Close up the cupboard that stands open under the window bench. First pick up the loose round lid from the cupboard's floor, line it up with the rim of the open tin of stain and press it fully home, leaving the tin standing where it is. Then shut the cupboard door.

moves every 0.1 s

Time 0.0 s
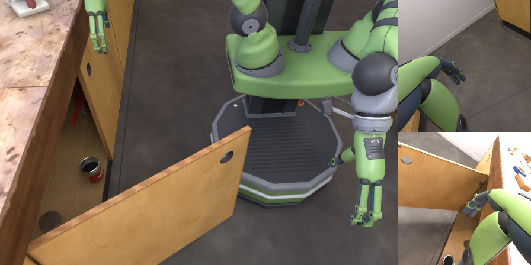C550 R430636464500600500506500400118t515472641i523610644m506610644e503532474 L580645333500600500494500600118t515527641i523390644m506390644e626545431

R501499501 L501499501
R501500501 L501500501
R501504501e499505500 L501504501e500505500
R501509501e499511500 L501509501e500511500
R501516501e499518500 L501516501e500518500
R501522501e500524500 L501522501e500524500
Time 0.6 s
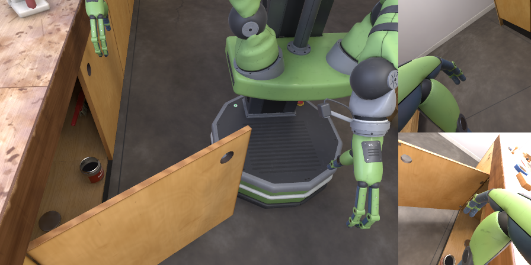C550 R430638464500600500506500400118t515472641i523610644m506610644e503534474 L580647333500600500494500600118t515527641i523390644m506390644e626547431

R501528501e499528500 L501527500e499528500
R501533500e497531500 L501533500e497531499
R501534500e497531500 L500534500e497532499
R501534501e497531500 L500534501e497532499
R501531501e498531500 L500532501e499531500
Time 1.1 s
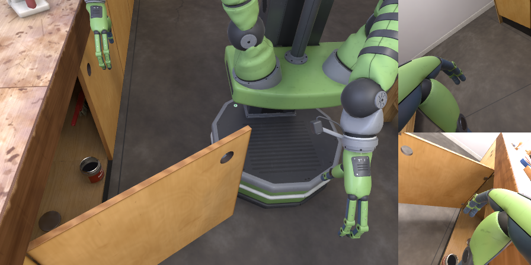C550 R430651464500600500506500400118t515472641i523610644m506610644e502545474 L580659333500600500494500600118t515527641i523390644m506390644e625558430

R500530501e499531500 L501531501e499531500
R500528501e500531500 L501529501e500530500
R500528501e499531500 L501529501e500530500
R501528501e500530500 L501527501e501529500
R501529500e499530500 L501529501e500530500
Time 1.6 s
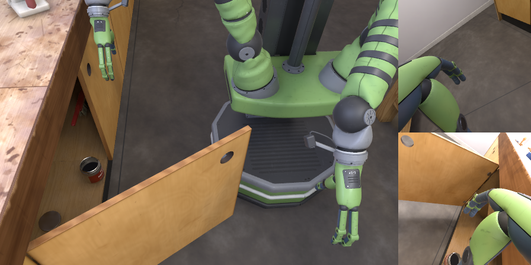C550 R430663464500600500506500400118t515472641i523610644m506610644e502557474 L580672333500600500494500600118t515527641i523390644m506390644e625570430

R501528501e500530500 L501528501e500530500
R501529501e499530500 L501529501e499530500
R501528501e500530500 L501528501e500530500
R501529501e499530500 L500529501e500530500
R501529500e499530500 L500529501e499530500
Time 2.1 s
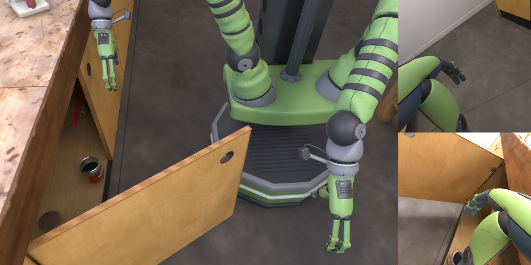C550 R430674464500600500506500400118t515472641i523610644m506610644e502568474 L580683333500600500494500600118t515527641i523390644m506390644e625581430

R501528500e500530500 L500528500e500530500
R500529500e499530500 L501529500e499530500
R500528501e499530500 L501528500e500530500
R500529501e499530500 L501529501e500530500
R501528501e500530500 L501528501e500530500
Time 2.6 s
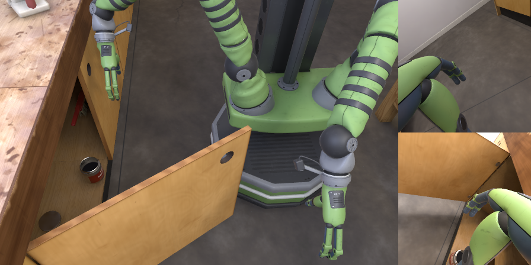C550 R430686464500600500506500400118t515472641i523610644m506610644e502579474 L580694333500600500494500600118t515527641i523390644m506390644e625592430

R501529501e500530500 L501529501e500530500
R501528501e500530500 L501528501e500530500
R501527501e500530500 L500527501e500530500
R501523500e502529500 L500524501e502529501
R500518500e503525500 L500518500e502524501
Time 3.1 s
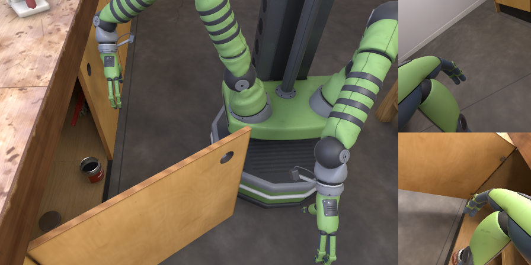C550 R430696464500600500506500400118t515472641i523610644m506610644e503590474 L580705333500600500494500600118t515527641i523390644m506390644e626603430

R500512500e502517500 L501512500e502517501
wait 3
R501500501
hold
hold
Rt500499500i500501500
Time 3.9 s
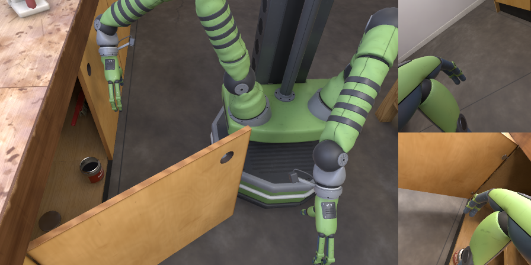C550 R430698464500600500506500400118t515472641i523610644m506610644e503594474 L581707333500600500494500600118t515527641i523390644m506390644e626607431

Rt500494497i500507496m500504498
Rt500486492i500516490m500512493
Rt500482488i500518487m500513490
Rt500483486i500518486m500515488
Rm500513489
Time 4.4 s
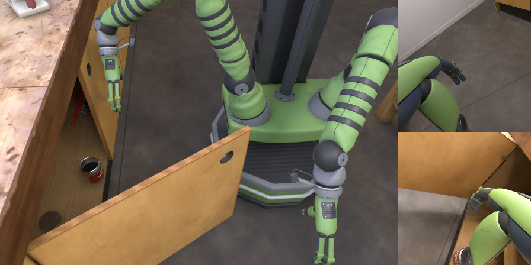C550 R430698464500600500506500400118t515452627i523631629m506626632e503594474 L581707333500600500494500600118t515527641i523390644m506390644e626607431

Rm500511492
Ri500501499m500506496
hold
R498504497500502500500i500499501m500500501
R493513489501507500500
R488523480502513499500
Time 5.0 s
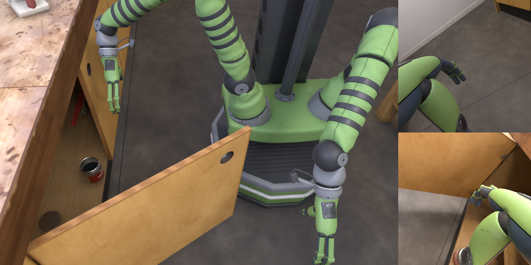C550 R429700464500600500505500400118t515450624i523634627m506634627e503595474 L581707333500600500494500600118t515527641i523390644m506390644e626607431

R484531472504518498500
R481535468506522498500
R479537466507524498500
R479538466508524498500
R479537466508524498500
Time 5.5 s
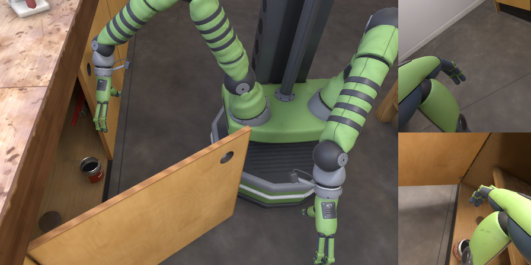C550 R423711454504600506481507402118t515450624i523634627m506634627e496598472 L581707333500600500494500600118t515527641i523390644m506390644e626607431

R479537466508524498500
R479537466509525499500
R478538465509525499500
R478539465509525500500 L500499501
R477540463508524501500
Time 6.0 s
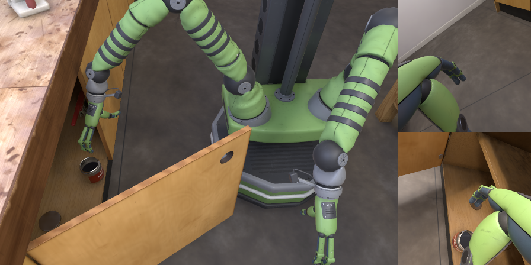C550 R415726442511598516452519415118t515450624i523634627m506634627e487604466 L581707333500600500494500600118t515527641i523390644m506390644e626607431

R477542462508524502500
R475543461507524503500
R474544460506525505500
R473544460505524506500
R472543460503523507500
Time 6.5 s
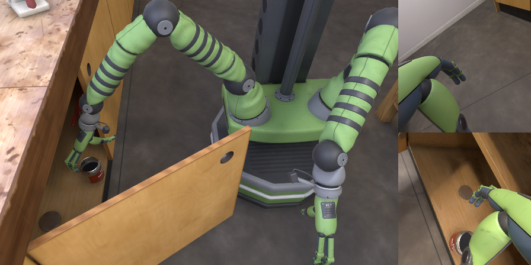C550 R405744426516596521425526439118t515450624i523634627m506634627e476615451 L580707333500600500494500600118t515527641i523390644m506390644e626607431

R470543460501520508500
R467544461499517509500
R464544461497515509500
R461545461495513509500
R459544462493512510500
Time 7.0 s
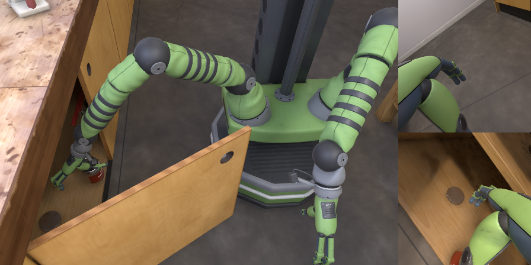C550 R392761411511598518411517459118t515450624i523634627m506634627e470632430 L580707333500600500494500600118t515527641i523390644m506390644e626607431

R458544463492511510500
R458543465491511510500
R458542467490511510500
R460540471490510509500
R465538477492507507500
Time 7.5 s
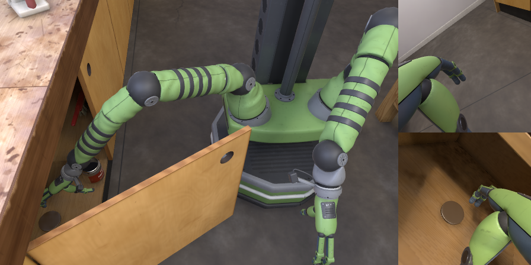C550 R377776398502600508405504470118t515450624i523634627m506634627e463654422 L580707333500600500494500600118t515527641i523390644m506390644e626607431

R469536482494504505500
R472535487495501503500
R474535489496499503500
R475535491
R477534493497498502500
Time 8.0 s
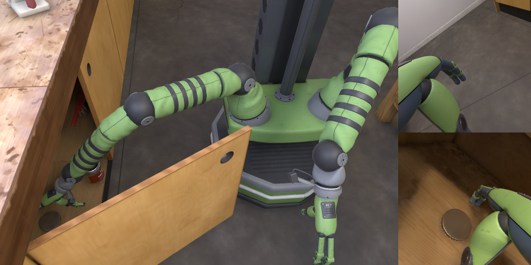C550 R364792391496600500404496473118t515450624i523634627m506634627e458674422 L580707333500600500494500600118t515527641i523390644m506390644e626607431

R480531494
R484524496
R491515497
hold
hold
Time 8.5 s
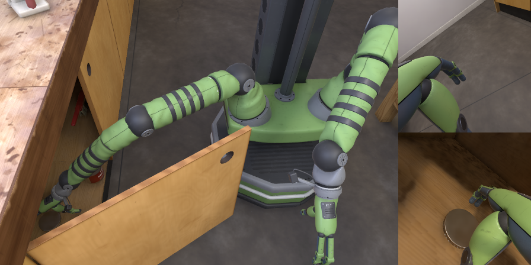C550 R358801389495600499404495472118t515450624i523634627m506634627e456689423 L580707333500600500494500600118t515527641i523390644m506390644e626607431

hold
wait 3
R500497500
R500496500
hold
R501497501
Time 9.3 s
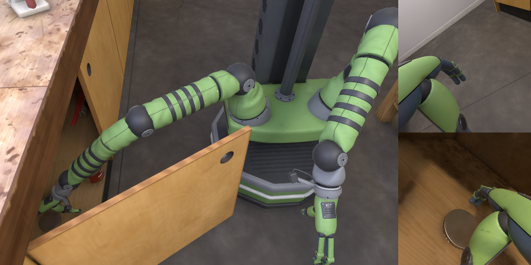C550 R358801389495600498404495472118t515450624i523634627m506634627e456689423 L580707333500600500494500600118t515527641i523390644m506390644e626607431

R501498501
hold
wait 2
R501500500
R502503501500500499500
R502505501
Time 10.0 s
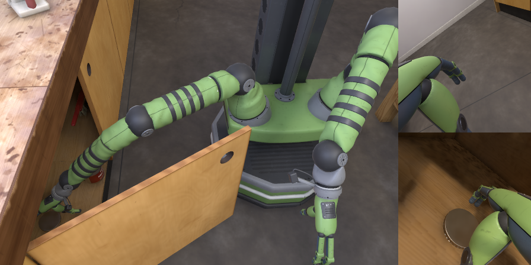C550 R358801389495600498404495472118t515450624i523634627m506634627e456689423 L580707333500600500494500600118t515527641i523390644m506390644e626607431

R503506501501500499500
R502505501501500498500
R502505500
R501505500501500498500
R500504500
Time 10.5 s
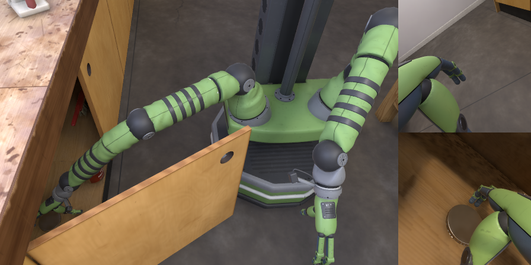C550 R359804390498600500404498472118t515450624i523634627m506634627e457692423 L580707333500600500494500600118t515527641i523390644m506390644e626607431

R500503500500500498500
R500503500
R500503501
R500502501500500499500
R501503501
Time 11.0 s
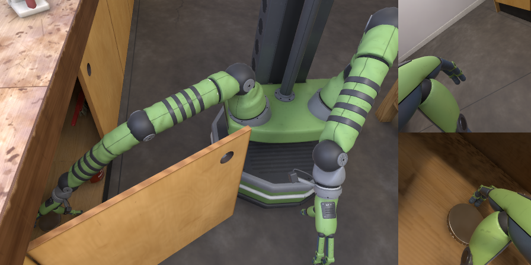C550 R358805389499600500404499472118t515450624i523634627m506634627e457694423 L580707333500600500494500600118t515527641i523390644m506390644e626607431

R501504501
R501498501
hold
R501497501500500499500
Rm499500500
hold
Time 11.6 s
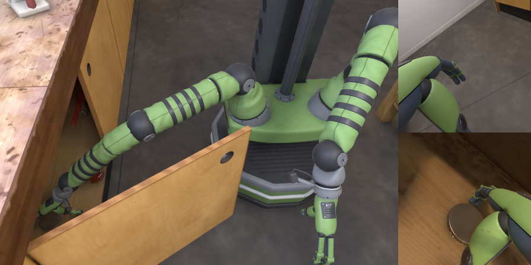C550 R358805390499600500404499472118t515449624i523634627m506634627e457694423 L580707333500600500494500600118t515527641i523390644m506390644e626607431

hold
R507497502500501499500
R514496504
R525496507
R533497510501500499500
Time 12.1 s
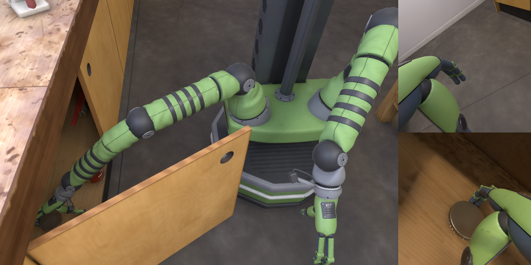C550 R363805391500600500404500473118t515449624i523634627m506634627e457690423 L580707333500600500494500600118t515527641i523390644m506390644e626607431

R538498512m501500500
R541498512
R541498512
R542498512
R542498512
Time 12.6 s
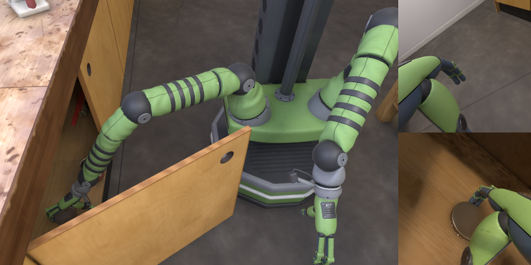C550 R378805395500600501404500473118t515449624i523634627m506634627e456675425 L580707333500600500494500600118t515527641i523390644m506390644e626607431

R542498511
R541498512
R541498512
R541498512
R540498512
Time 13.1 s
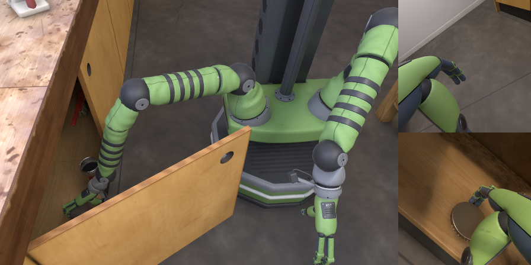C550 R393804399500600501404500473118t515449624i523634627m506634627e455665430 L580707333500600500494500600118t515527641i523390644m506390644e626607431

R535498511
R528499509
R516501505499500502500
R506502502498500505500e495504508
R501502500
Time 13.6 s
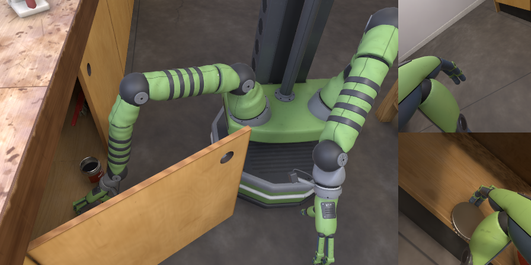C550 R401805402499600500404499473118t515449624i523634627m506634627e455661432 L580707333500600500494500600118t515527641i523390644m506390644e626607431

hold
hold
R500499500
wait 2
R495499499498500506500t500505505i500495505m500494505
R491499498497499511500t500510510i500489509m500489509
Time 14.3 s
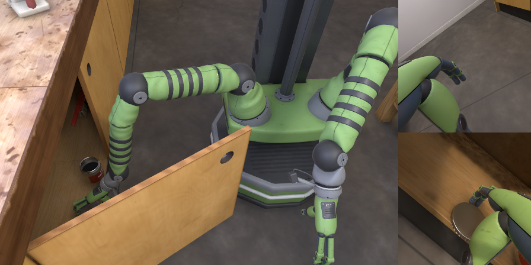C550 R401805402496600499404496473118t515450624i523634627m506634627e454662433 L580707333500600500494500600118t515527641i523390644m506390644e626607431

R487499496495499515500t500510510i500488510m500488510
R485498496495499516500t500509507i500487509m500488509
R486498496495500515500t500510506i500487508m500488508
R488498497495500514500t500510505i500487506m500487506
R492498497i500487504m500487504
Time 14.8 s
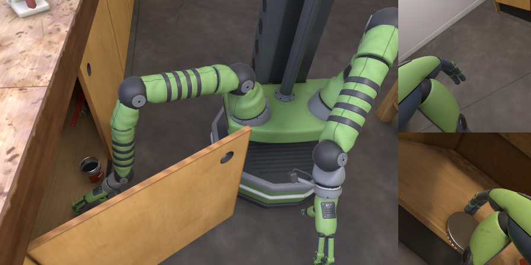C550 R394805400476597493407476473118t515467638i523613642m506614642e452668434 L580707333500600500494500600118t515527641i523390644m506390644e626607431

Rt500506503i500488501m500488501
Rt500508503i500494500m500489500
Rt500511503i500495500m500495500
Ri500496500m500496500
Rt500506500i500499500m500499500
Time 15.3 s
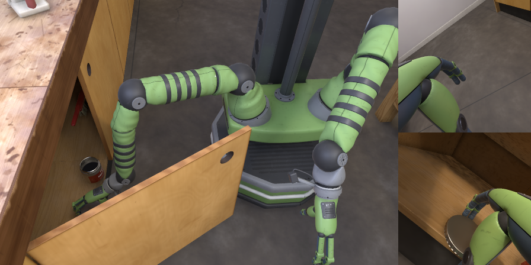C550 R393805399472596492408471473103t515481643i523599644m506600643e452669434 L580707333500600500494500600118t515527641i523390644m506390644e626607431

Rt500508502i500494500m500495500
Rt500501500i500499500m500499500
hold
hold
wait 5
R499498502
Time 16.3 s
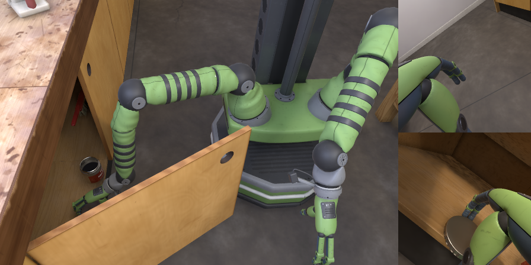C550 R393805399472596492408471473100t515483643i523598644m506598643e452669434 L580707333500600500494500600118t515527641i523390644m506390644e626607431

R498498504
hold
R498499503
R499499502
hold
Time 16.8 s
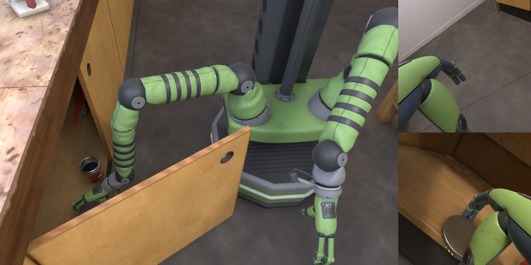C550 R392805400472596492408471473100t515483643i523598644m506598643e452669435 L580707333500600500494500600118t515527641i523390644m506390644e626607431

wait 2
Rt500502500i500497500m500497500
Rt500503502i500495500m500495500
Rt500504500i500495500m500495500
Ri500495500m500495500
Rt500505499i500495500m500495500
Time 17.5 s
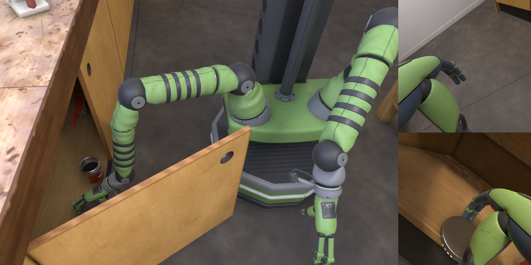C550 R392805400472596491408471473090t515487644i523592644m506593643e452669435 L580707333500600500494500600118t515527641i523390644m506390644e626607431

Ri500495500m500495500
Ri500495500m500495500
Rt500504502i500498500m500500501
Rt500510506i499494500m500498500
Rt500513507i499491500m500496500
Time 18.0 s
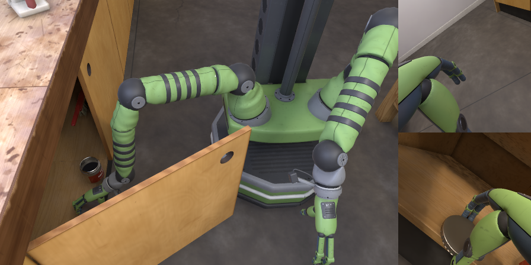C550 R392805400472596491408470473093t515486645i523594644m506594644e452669435 L580707333500600500494500600118t515527641i523390644m506390644e626607431

Rt500509503
Ri500492500m500495500
hold
hold
R501487500
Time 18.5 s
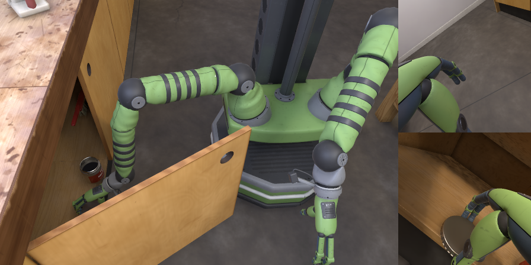C550 R392805400472595491408470473091t514486645i524593644m506592644e452669435 L580707333500600500494500600118t515527641i523390644m506390644e626607431

R501473501
R500456505500501500500
R499447511
R498446523500502500500e508451519
R496448535500503500500e507452526
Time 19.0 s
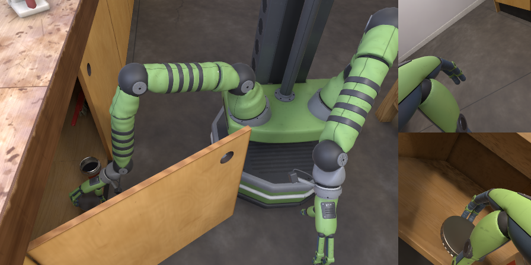C550 R392791403472596492408470474091t514486645i524593644m506592644e454656437 L580707333500600500494500600118t515527641i523390644m506390644e626607431

R495453546500504500500e506456530
R495459553500505500500e506461531
R495468558500505500500t502507502i499493500m500497499e504469531
R494478562500506500500e501478531
R494488564500506500500e498487530
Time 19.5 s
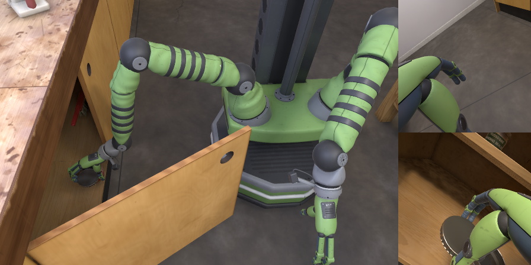C550 R390776424471595494407470480091t516486645i523593644m506592643e456642449 L580707333500600500494500600118t515527641i523390644m506390644e626607431

R494496562500506500500e496494527
R495500554500505500500e495499524
R496502542500504500500
R498501527
hold
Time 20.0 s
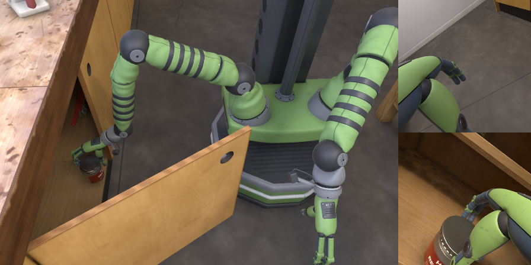C550 R388776442471596495406470486091t516486645i523593644m506592643e455640458 L580707333500600500494500600118t515527641i523390644m506390644e626607431

Rt499507502
R500499502
hold
hold
R496500499501500496500
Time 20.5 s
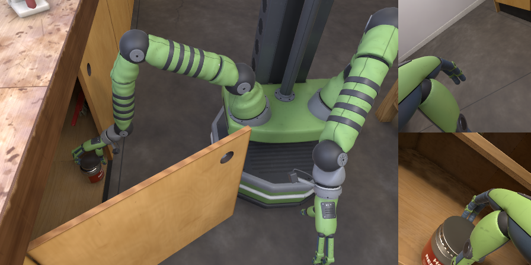C550 R388776443471596496406470486090t515487646i523593644m506592643e455640458 L580707333500600500494500600118t515527641i523390644m506390644e626607431

R493500497501500491500
R490501497502500488500
R489502497502500487500
R492504499
R495504500
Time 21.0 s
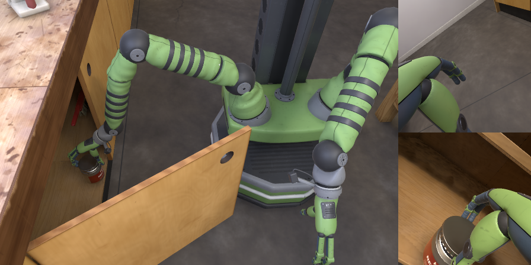C550 R386778442483599498403483485090t515487646i523593644m506592643e455640458 L580707333500600500494500600118t515527641i523390644m506390644e626607431

R498505501
R500504501
R501504500499500503500
R503503500499500506500
R503503501499500508500
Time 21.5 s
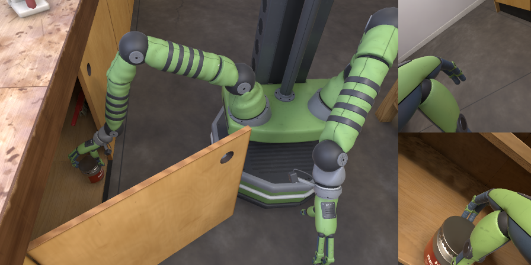C550 R385780442483598497403483486090t515487646i523593644m506592643e454642458 L580707333500600500494500600118t515527641i523390644m506390644e626607431

R503503501499500509500
R502502501499500507500
hold
hold
hold
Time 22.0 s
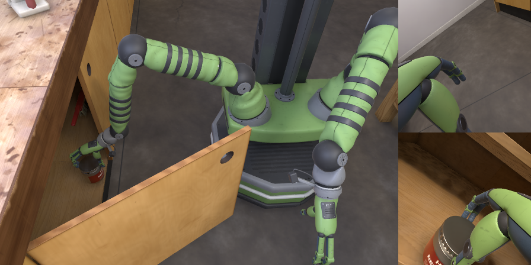C550 R386781442475597497404475486090t515487646i523593644m506592643e453644457 L580707333500600500494500600118t515527641i523390644m506390644e626607431

hold
Rt501504501i499495500m500498500
Rt500501500i500498500m500499500
Rt500499500i500501500m500501500
Rt500500498i500501500m500501500
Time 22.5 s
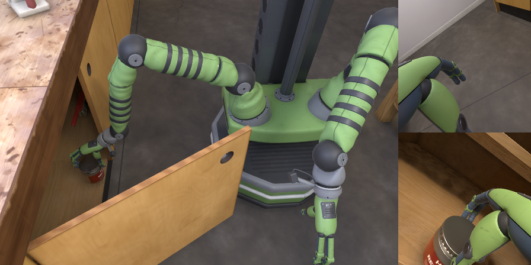C550 R386781442475597496404475486093t515485645i523593644m506592643e453644457 L580707333500600500494500600118t515527641i523390644m506390644e626607431

Rt500500498i500502500m500502500
Rt500499498i500502500m500503500
Rt500494499i500506500m500508500
Rt500493499i500507500m500509500
R500499500t500493497m500506500
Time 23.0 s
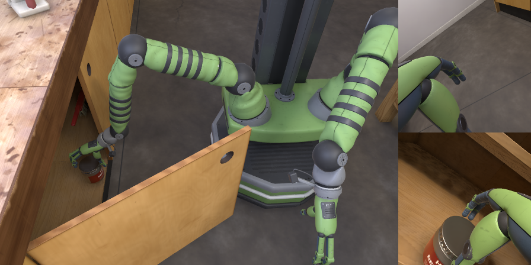C550 R386781442475597496404475486109t515478642i523601644m506602644e453644457 L580707333500600500494500600118t515527641i523390644m506390644e626607431

Rt500499499i500502500
Rt500503500m500499500
Rt500503501i500499500
hold
hold
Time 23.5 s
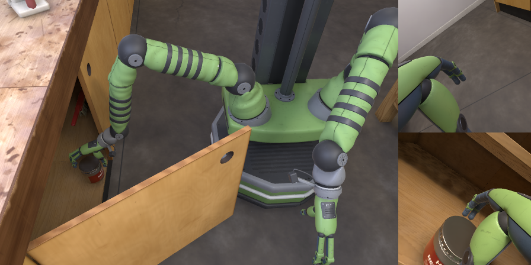C550 R386781442475597496404475486107t515480643i523602644m506602644e453644457 L580707333500600500494500600118t515527641i523390644m506390644e626607431

R501497501
R506491501499500502500
R513485502499501504500
R524486502
R534491501
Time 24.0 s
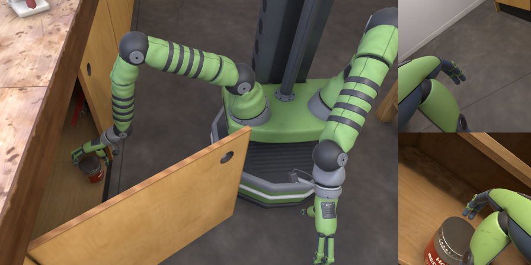C550 R390778442472596496405472487107t515480643i523602644m506602644e454641457 L580707333500600500494500600118t515527641i523390644m506390644e626607431

R536497501
R533500501
R523501501
hold
hold
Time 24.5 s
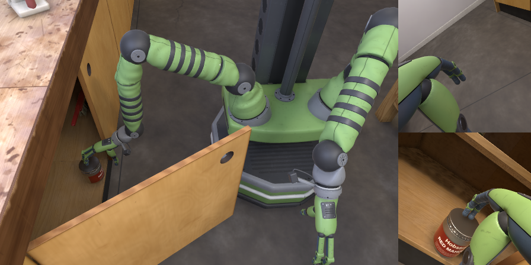C550 R399778442471596496405471487107t515480643i523602644m506602644e456639456 L580707333500600500494500600118t515527641i523390644m506390644e626607431

hold
hold
R500500500500499501500
R500503501
R501506501e495508504
R502508501e494510504
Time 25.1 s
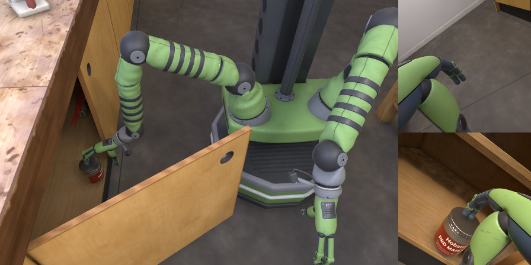C550 R400779443471596496405471486107t515480643i523602644m506602644e455640456 L580707333500600500494500600118t515527641i523390644m506390644e626607431

R504510500e494511502
R505512500
R507514500
R508517500
R509519500m500497502
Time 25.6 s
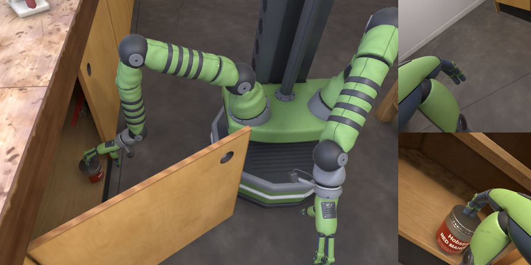C550 R401781443467594496407467486111t515480643i523605643m506606642e453644457 L581707333500600500494500600118t515527641i523390644m506390644e626607431

R509521501m500495502
Ri500494501m500493503
Ri500493501m500491503
Ri500490502m500488504
R505515500i500489502m500486504
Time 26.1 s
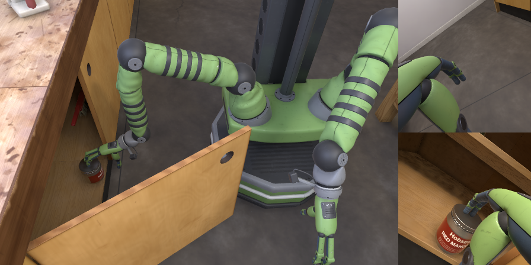C550 R401783443463593495408463487114t515480643i523608643m506609641e452647456 L581707333500600500494500600118t515527641i523390644m506390644e626607431

Ri500488502m500485504
Ri500487502m500483504
R505514500i499486502m500482504
R503510500i499485502m500481504
R501504500i499485501m501480504
R498498500i500485501m501480504
